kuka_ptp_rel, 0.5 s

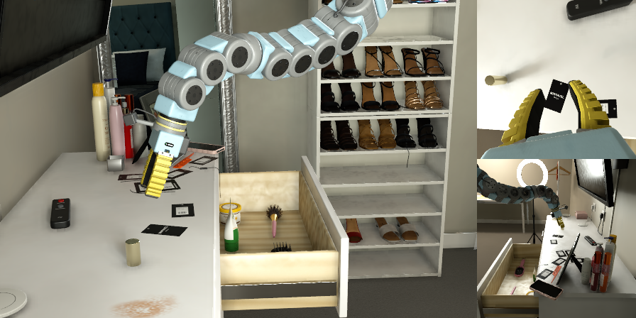R joints -63 14 19 13 18 -27 27, 681 382 287, 35 9 -93, 25 -97 1, 46. Torso joints 543. Base. Camera 526 1670 708, -3 -96 -27, -100 3 -2

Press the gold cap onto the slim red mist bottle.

PTP_REL {A1 0.14, A2 -0.05, A3 0.02, A4 0.03, A5 0.13, A6 0.01, A7 -0.13}
GRIP(45.5)
SET_base({forward 0.0, left 100.9, turn_left -0.01})
